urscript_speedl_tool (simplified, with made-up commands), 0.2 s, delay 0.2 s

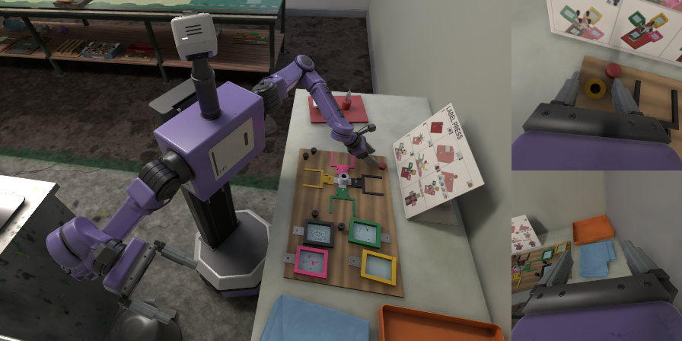R -176 554 171, 88 36 -31, -32 -3 -95, 94. L 454 946 832, 73 68 -7, -10 0 -99, 59. Base. Camera 986, -4 77 63, 100 5 0

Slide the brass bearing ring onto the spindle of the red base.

right: speedl(in_tool([0.000, 0.000, 0.000, 0.00, 0.00, 0.00]), a=5)
right: rq_move(0)
left: speedl(in_tool([0.000, 0.000, 0.000, 0.00, 0.00, 0.00]), a=5)
left: rq_move(95)
set_base([0.000, 0.000, 0.00])
